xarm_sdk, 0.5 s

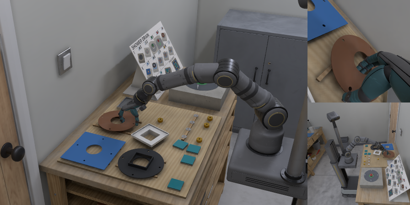R 629 85 37, -5 0 -100, 100 -3 -5, 51, tips 12 6 105, 17 69 105, 4 71 105. Base. Camera 64 1361 947, 29 -81 -50, -94 -35 2
arm.set_servo_cartesian([629.5, 85.1, 37.1, -177.2, -0.2, 88.4])
arm.set_gripper_position(540)
arm.move_thumb(12.4, 5.9, 104.6)
arm.move_index(17.5, 68.5, 105.4)
arm.move_middle(3.5, 71.0, 105.4)
base.move(0.0, 0.0, 0.0)

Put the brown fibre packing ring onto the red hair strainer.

arm.set_servo_cartesian([628.9, 85.3, 41.7, -177.2, -0.2, 88.5])
arm.set_gripper_position(381)
arm.move_thumb(12.6, 12.8, 104.6)
arm.move_index(17.4, 63.9, 105.2)
arm.move_middle(3.5, 68.9, 105.2)
base.move(0.0, -0.1, 0.0)
